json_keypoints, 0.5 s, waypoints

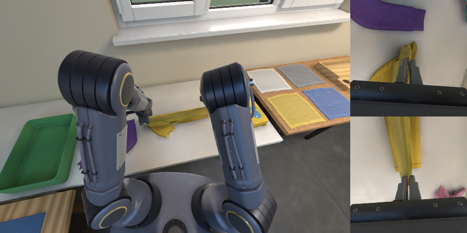R 556 -180 107, 33 8 -94, 91 25 34, 3. L 456 203 103, 29 20 -94, 91 25 34, 4. Base. Head 3 55. Camera 45 4 728, 57 3 -82, 5 -100 0
{"right": {"points": [517.0, -189.9, 220.0, 545.6, -183.1, 103.1, 566.9, -177.3, 111.0]}, "left": {"points": [421.3, 178.9, 215.0, 467.1, 206.0, 106.8, 445.1, 200.0, 98.7]}, "base": [0.0, 0.0, 0.000], "head": [0.051, 0.960]}

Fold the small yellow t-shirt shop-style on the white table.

{"right": {"points": [562.5, -177.3, 254.7, 576.8, -174.7, 135.2, 595.7, -169.4, 139.2]}, "left": {"points": [459.7, 188.9, 249.8, 490.8, 212.3, 135.6, 466.7, 205.3, 130.4]}, "base": [-0.1, -0.1, 0.000]}
